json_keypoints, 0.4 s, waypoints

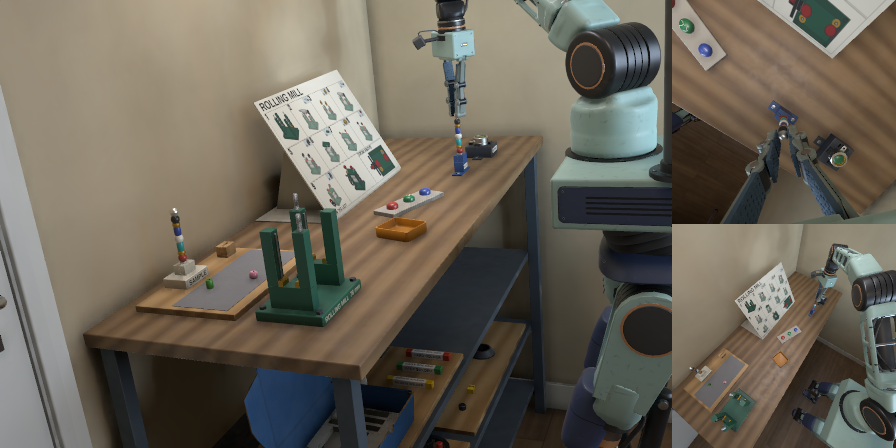R 444 -491 159, 1 -1 -100, 77 -64 1, 14. Base. Camera -129 1299 516, 44 -84 -31, -90 -43 -12
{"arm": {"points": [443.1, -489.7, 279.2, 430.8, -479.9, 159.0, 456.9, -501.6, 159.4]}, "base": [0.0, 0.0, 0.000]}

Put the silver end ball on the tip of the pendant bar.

{"arm": {"points": [445.5, -487.7, 277.2, 445.9, -473.0, 157.2, 446.1, -502.8, 157.2]}}
